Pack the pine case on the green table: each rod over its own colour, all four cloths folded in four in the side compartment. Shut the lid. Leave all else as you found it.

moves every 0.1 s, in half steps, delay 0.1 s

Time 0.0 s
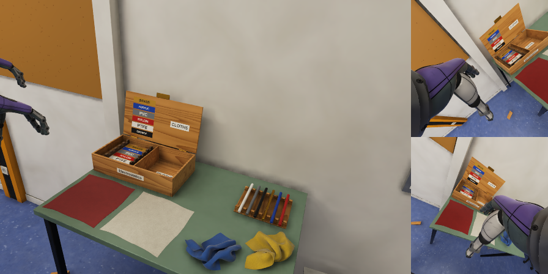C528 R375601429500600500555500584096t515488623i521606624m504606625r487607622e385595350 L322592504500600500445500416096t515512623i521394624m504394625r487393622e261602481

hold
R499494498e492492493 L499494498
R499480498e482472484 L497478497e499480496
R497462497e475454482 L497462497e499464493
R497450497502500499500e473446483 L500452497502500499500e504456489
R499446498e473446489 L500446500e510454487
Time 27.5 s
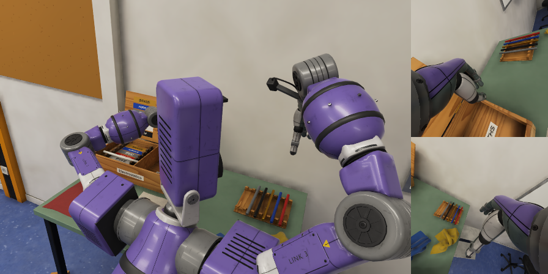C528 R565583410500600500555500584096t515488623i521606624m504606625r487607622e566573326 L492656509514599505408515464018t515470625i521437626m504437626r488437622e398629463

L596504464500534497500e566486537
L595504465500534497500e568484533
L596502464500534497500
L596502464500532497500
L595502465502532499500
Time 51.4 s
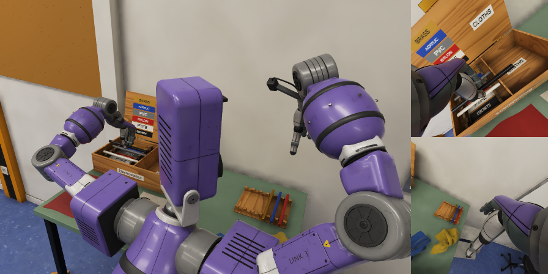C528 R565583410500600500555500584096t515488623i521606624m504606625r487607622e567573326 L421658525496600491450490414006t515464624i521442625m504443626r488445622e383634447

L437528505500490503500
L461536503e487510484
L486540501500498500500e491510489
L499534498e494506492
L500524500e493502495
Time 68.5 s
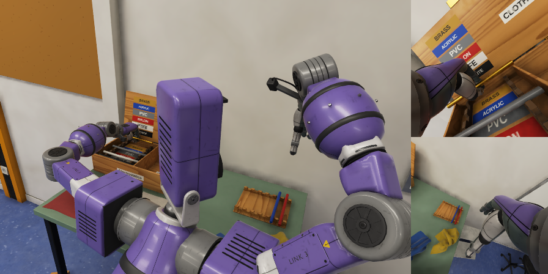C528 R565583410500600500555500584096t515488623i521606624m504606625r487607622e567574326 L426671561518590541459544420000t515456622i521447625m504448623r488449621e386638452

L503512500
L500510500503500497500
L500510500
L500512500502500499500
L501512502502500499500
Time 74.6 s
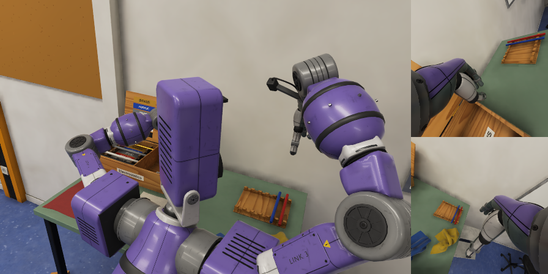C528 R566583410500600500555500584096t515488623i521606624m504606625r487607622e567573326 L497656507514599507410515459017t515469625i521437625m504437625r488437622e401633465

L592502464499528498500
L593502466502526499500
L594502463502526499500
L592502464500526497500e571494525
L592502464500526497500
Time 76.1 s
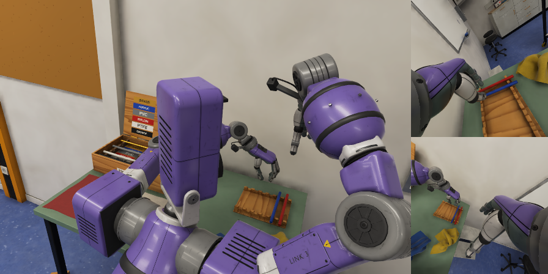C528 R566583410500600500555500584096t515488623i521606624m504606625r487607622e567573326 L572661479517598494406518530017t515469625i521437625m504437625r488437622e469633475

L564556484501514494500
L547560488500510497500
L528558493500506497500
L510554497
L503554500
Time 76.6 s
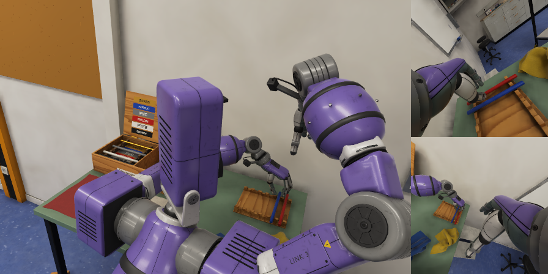C528 R566583410500600500555500584096t515488623i521606624m504606625r487607622e567573326 L584676476519598492410520539017t515469625i521437625m504437625r488437622e486642468

L500546500
L500534500
L500516500
L498506501
hold
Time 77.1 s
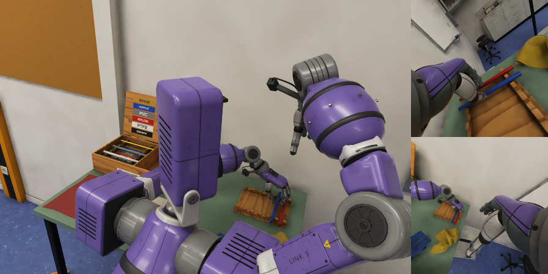C528 R565583410500600500555500584096t515488623i521606624m504606625r487607622e567573326 L584685476519598492410521539017t515469625i521437625m504437625r488437622e486648467

hold
hold
L499504498e497496503
L500508497e498498501
L500510497e501502502
L499512498
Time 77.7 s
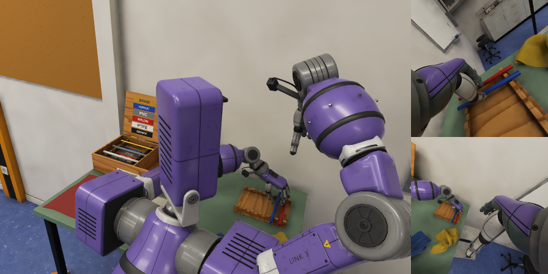C528 R565583410500600500555500584096t515488623i521606624m504606625r487607622e567573326 L584686475519598492410521539017t515469625i521437625m504437625r488437622e485647468

L499512498
L499512498
L497512497
L499510498
L500506500
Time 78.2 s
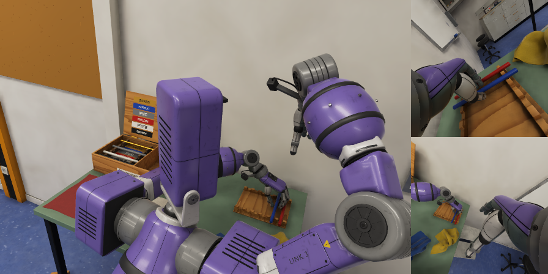C528 R565583410500600500555500584096t515488623i521606624m504606625r487607622e567573326 L584690475519598492410521539017t515469625i521437625m504437625r488437622e484649468

L502502499498502501500
hold
L500500500500500500500
hold
hold
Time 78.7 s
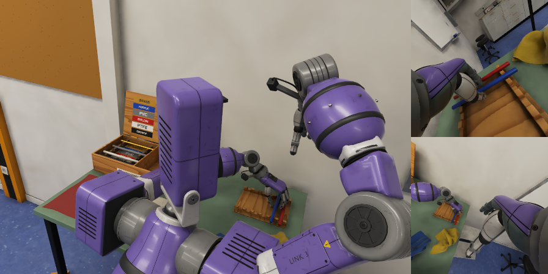C528 R566583410500600500555500584096t515488623i521606624m504606625r487607622e567573326 L584690475519598492410520539017t515469625i521437625m504437625r488437622e485650467

Lt500497500i500503500m500502500r500502500
L498502501t500494500i500505500m500505500r500505500
Li500505500r500505500
Lt500494500i500506500m500505500r500505500
Lt500497499i500502500m500501500r500506500
Lt500493497i500503498m500501499r500501499
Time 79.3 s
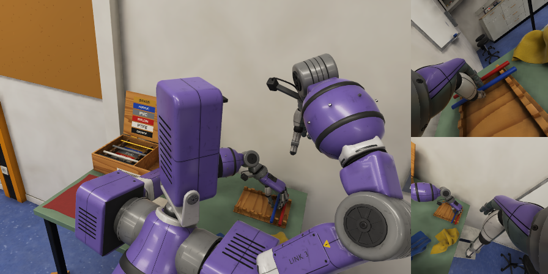C528 R565583410500600500555500584096t515488623i521606624m504606625r487607622e567573326 L584690475519598492410520539009t515466625i521441626m504441626r488442622e485650468

Lt501488495i500505497m500502498r500502499
L500502500499500498500t501487496i500505498r500502499
L500500500r500501500
Lt500489497r500502499
hold
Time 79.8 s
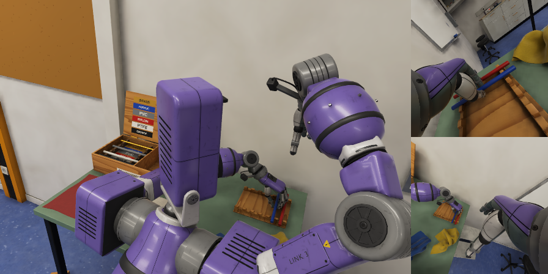C528 R565583410500600500555500584096t515488623i521606624m504606625r487607622e567573326 L584690475519598491411521539007t515464624i521442625m504442625r487443622e484650468

hold
L500488500
L500474500
L500460500
L496448501
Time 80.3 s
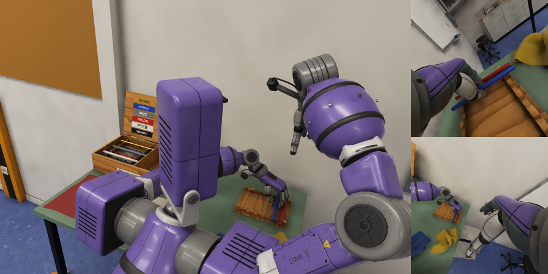C528 R566583410500600500555500584096t515488623i521606624m504606625r487607622e567573326 L584688475519598491411521539007t515464624i521441626m504442625r487443621e484649468

L479442506501496502500
L459440513501494502500e453466528
L435448519500492503500e429468534
L418454525501490504500
L412460527501488504500
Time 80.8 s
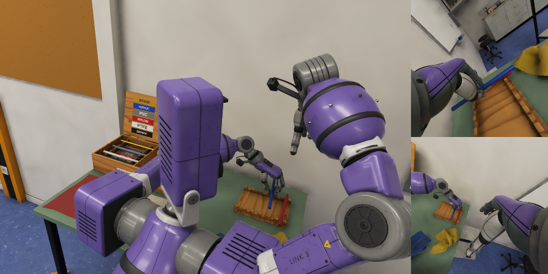C528 R566583410500600500555500584096t515488623i521606624m504606625r487607622e567573326 L575673477519598493409520536007t515464624i521441626m504442625r487443621e475641474

L410458529501488504500
L410458529501488504500
L412460527499488506500e421474510
L410464529499486506500e416474504
L409468530501484504500
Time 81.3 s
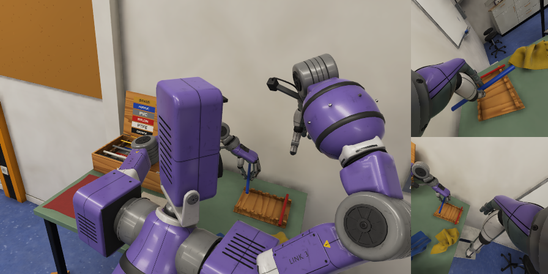C528 R566583410500600500555500584096t515488623i521606624m504606625r487607622e567574326 L551662485515599496404516525007t515464624i521441626m504442625r487443621e451635479

L405474532500478503500
L404486534500472503500
L404492536500470503500
L407496534498470501500t500490497i499507498e413494478
L404498536498466501500e413494472
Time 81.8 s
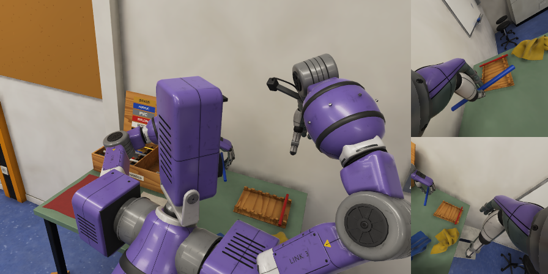C528 R565583410500600500555500584096t515488623i521606624m504606625r487607622e567573326 L525657494514599500401514503007t515464624i521441626m504442625r487443621e427633477

L404496536500466500500e417498467
L402496538500466500500
L404498536500468503500
L407498534500468503500
L404498536498468501500
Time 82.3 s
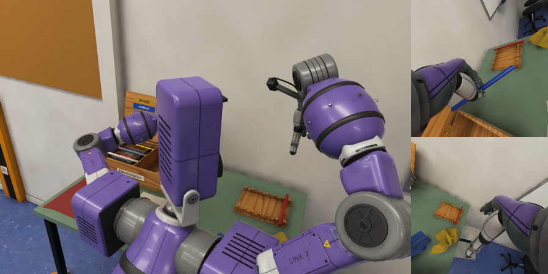C528 R565583410500600500555500584096t515488623i521606624m504606625r487607622e567573326 L499656504513599504405513473007t515464624i520441626m504442625r487443621e405633468

L401496536500466500500
L404496536500466500500
L405496535500468503500
L405498535500468503500
L405498535501468502500
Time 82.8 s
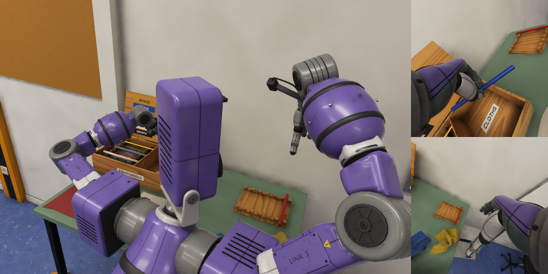C528 R565583410500600500555500584096t515488623i521606624m504606625r487607622e567573326 L473655514511599507418513445007t515464624i520441626m504442625r487443621e391634456

L405498538500468500500
L407498544500468500500
L415500548501472502500
L423504557501476502500
L435508563503482500500
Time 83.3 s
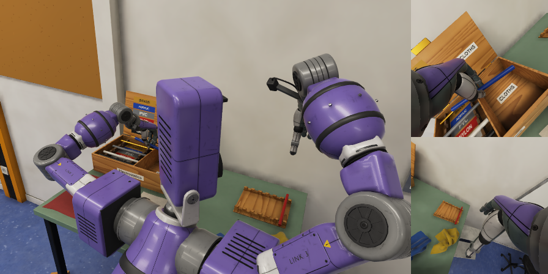C528 R565583410500600500555500584096t515488623i521606624m504606625r487607622e567573326 L448655525508599510437513423007t515464624i520441626m504442625r487443621e383634448

L441510568504484499500
L445512572504486499500
L448512573504488499500
L450512571504488499500t499490497i500507497m500501500r501501500
L452518564504488499500
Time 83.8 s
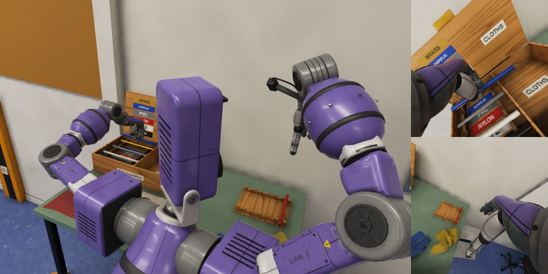C528 R565583410500600500555500584096t515488623i521606624m504606625r487607622e567573326 L432657543508599513449515415007t515464624i520441626m504442625r487443621e386635452

Re500502500 L461526554503490500500e519498521
L478536533
L491538515503498500500
L498536501
L500526500
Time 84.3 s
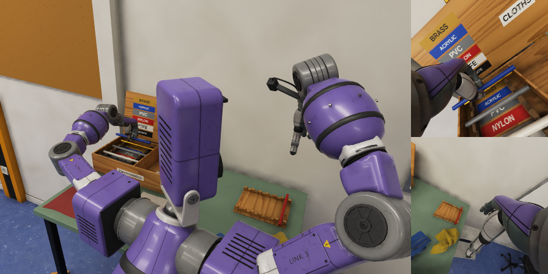C528 R566583410500600500555500584096t515488623i521606624m504606625r487607622e567573326 L423665555507599515455517412007t515464624i521442625m504441625r488442622e391635457

L500514500
hold
hold
hold
L500502500
L500506500501500502500
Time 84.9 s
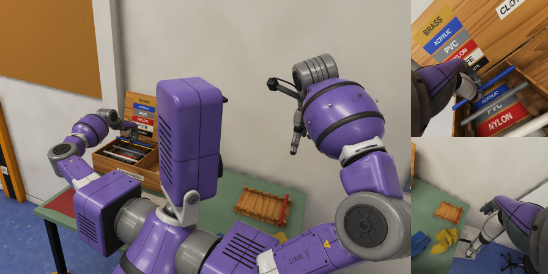C528 R565583410500600500555500584096t515488623i521606624m504606625r487607622e567573326 L423669555507598516455517412007t515464624i521442625m504441625r488442622e390636456

L500510500
L500512500
L500512500502498499500
L500512500
L500512500i500506498r500503499
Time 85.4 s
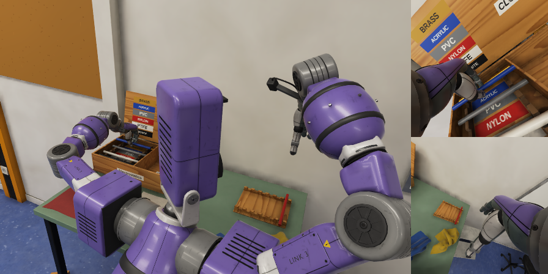C528 R565583410500600500555500584096t515488623i521606624m504606625r487607622e567573326 L423672555507598517456518412007t515464624i521442625m504441625r488442622e389636455

L501512502
L501510502
L500510500
L500512500503498500500
L500510500
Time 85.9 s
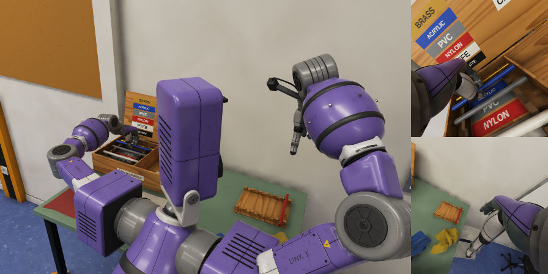C528 R566583410500600500555500584096t515488623i521606624m504606625r487607622e567573326 L423675555507598518456519412007t515464625i521442625m504441625r487443622e389637455

L500506500500500500500
L500506500
L500506500
L500506500
L500504500
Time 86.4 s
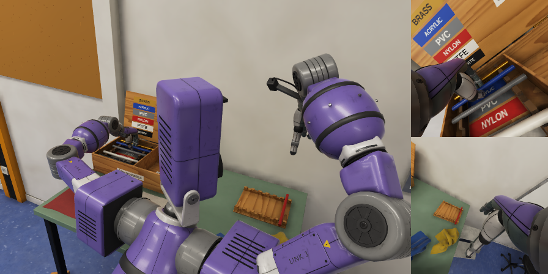C528 R565583410500600500555500584096t515488623i521606624m504606625r487607622e567573326 L423676555507598518456519412007t515464625i521442625m504441625r487443622e389637455

L500504500
L502506499
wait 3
Lt500495498i500503499r500502499
Lt500501500i500501500m500501500r500501500
Li500499500m500499500r500499500
Lt500502500i500498500m500498500r500498500
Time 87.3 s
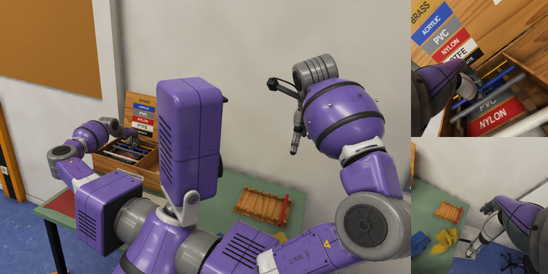C528 R566583410500600500555500584096t515488623i521606624m504606625r487607622e567573326 L423678555507598518456519412009t515465625i521441625m504441625r487442622e389637455

Lt500502500i500498500m500497500r500497500
Lt500503500i500497500m500497500r500497500
Lt500504500
Li500499500
Lt500505501i500501500
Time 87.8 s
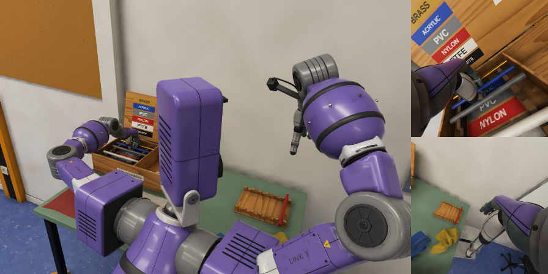C528 R566583410500600500555500584096t515488623i521606624m504606625r487607622e567573326 L423678555507598518456519412013t515466624i521437625m504438625r487439622e389637455

Lt500505501
Lt500506501
hold
Lt500506501
Lt500507501
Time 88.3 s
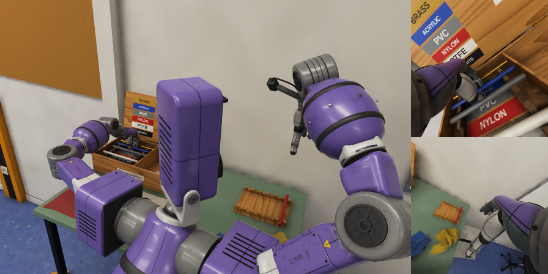C528 R566583410500600500555500584096t515488623i521606624m504606625r487607622e567573326 L423677555507598518456519412013t515467624i521439625m504438625r487439622e389637455

hold
L499498498
L497494497t500508502
L497486497
L497478497
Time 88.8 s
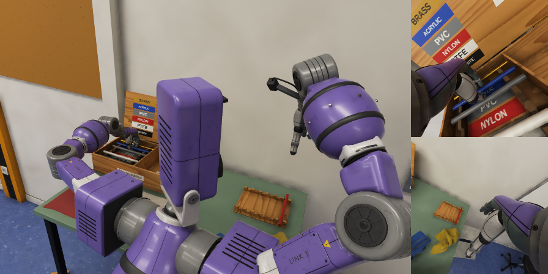C528 R566583410500600500555500584096t515488623i521606624m504606625r487607622e567573326 L423676555507598518456519412016t515469624i521439625m504438625r487439622e389637455

L497466497
L496454495
L506446488500502500500t500499500i500499500r500498500
L520446474500506500500t500496499
L539452456497510500500t500495499
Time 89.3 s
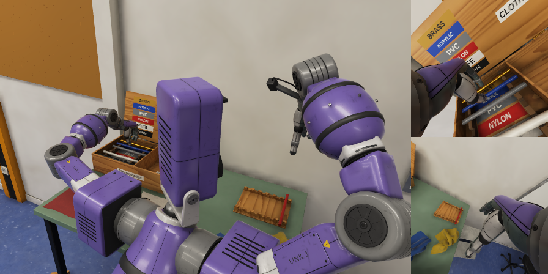C528 R565583410500600500555500584096t515488623i521606624m504606625r487607622e567573326 L424665553507598518455519413020t515473626i521438625m504438625r487438622e388636454

L554466439496514501500
L564476430496516501500
L568482428496516501500
L572482427494516499500
L572484430494518499500
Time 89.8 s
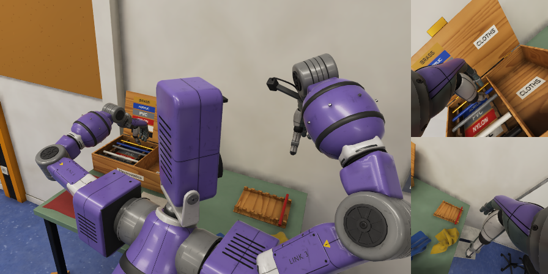C528 R565583410500600500555500584096t515488623i521606624m504606625r487607622e567573326 L439657536508599514444516419017t515469625i521438625m504438625r487437622e384635449

L579486436494520499500
L585492447497522500500
L593498453499526498500
L594502458499528498500
Re501500502 L595502462499528498500e529494533
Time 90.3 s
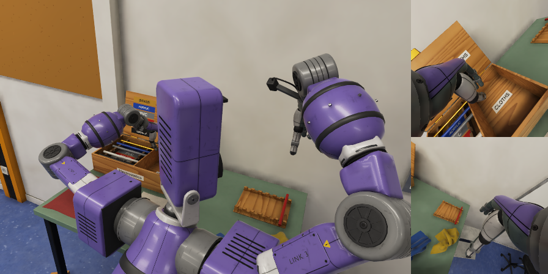C528 R566583410500600500555500584096t515488623i521606624m504606625r487607622e567573326 L462655520510599510429515431017t515469625i521438625m504438625r487437622e386635452

L595502462499526498500
L594500463502526499500
L595504462499528498500
L595502465499526498500
L594502463499526498500
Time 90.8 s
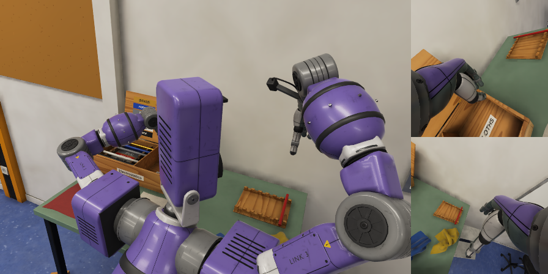C528 R565583410500600500555500584096t515488623i521606624m504606625r487607622e567574326 L488655510513599507414515451017t515469625i521438625m504438625r487437622e396633461

L594502463502526499500e556494537
L595502462502526499500e563492537
L596502464500526497500e570494536
L596502464500528497500e569498532
L595502462500528497500
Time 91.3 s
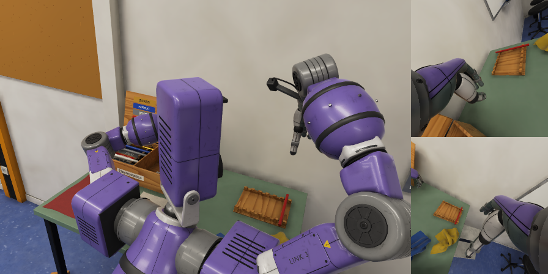C528 R565583410500600500555500584096t515488623i521606624m504606625r487607622e567574327 L514656500515599504405516474017t515469625i521438625m504438625r487437622e412632472

L594502463500526500500
L595502462500526500500
L595502462500526497500
L595502462500526497500e586498511
L596502464502526499500e595496506
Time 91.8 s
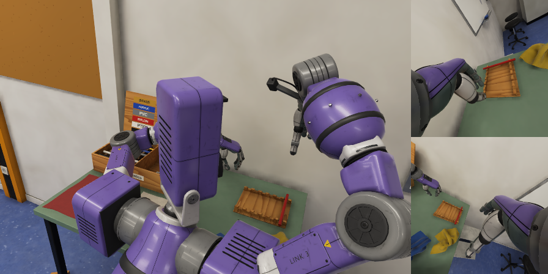C528 R565583410500600500555500584096t515488623i521606624m504606625r487607622e567573326 L540657489516599500401516499017t515469625i521438625m504438625r487437622e435633478

L594502463502526499500e594498499
L595502462500526497500
L596504464500526497500
L590516466500524497500
L586524469500520497500
